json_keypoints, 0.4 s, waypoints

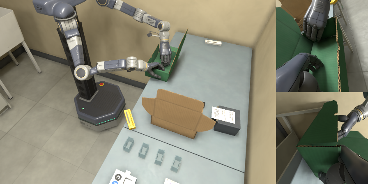R 646 -120 908, 70 1 -71, 9 99 9, 3, tips 9 38 122, 20 55 122, 3 57 124, -13 59 121, -27 61 109. L 608 46 898, 1 2 -100, -48 88 2, 70, tips 15 -4 124, 21 -88 126, 4 -90 125, -12 -90 122, -28 -91 109. Base. Camera 879 -1023 1783, -26 61 -74, 92 39 0
{"right": {"points": [561.8, -120.6, 994.0, 644.7, -131.4, 907.2, 646.8, -108.3, 909.3], "thumb": [9.2, 37.7, 121.7], "index": [19.6, 54.9, 122.2], "middle": [3.3, 57.1, 123.8], "ring": [-12.7, 59.1, 120.7], "little": [-26.7, 60.5, 109.3]}, "left": {"points": [607.7, 43.1, 1018.2, 586.9, 85.4, 899.0, 630.0, 6.4, 897.5], "thumb": [14.7, -4.2, 124.2], "index": [21.2, -88.0, 125.7], "middle": [4.5, -90.4, 125.5], "ring": [-12.5, -89.6, 122.0], "little": [-28.0, -91.3, 108.5]}, "base": [0.0, 0.0, 0.000]}

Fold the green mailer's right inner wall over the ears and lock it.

{"right": {"points": [563.5, -132.1, 966.6, 648.2, -130.3, 881.1, 649.2, -110.7, 884.8], "thumb": [19.5, 71.2, 104.2], "index": [19.7, 45.5, 117.0], "middle": [4.1, 49.4, 120.1], "ring": [-12.4, 55.9, 119.5], "little": [-27.7, 58.6, 109.1]}, "left": {"points": [610.8, 39.2, 1000.3, 584.5, 88.8, 884.1, 629.1, 5.0, 877.2], "thumb": [14.8, -4.3, 124.2], "index": [21.5, -86.3, 126.2], "middle": [5.0, -101.8, 128.0], "ring": [-12.4, -89.8, 122.0], "little": [-27.9, -91.3, 108.7]}}
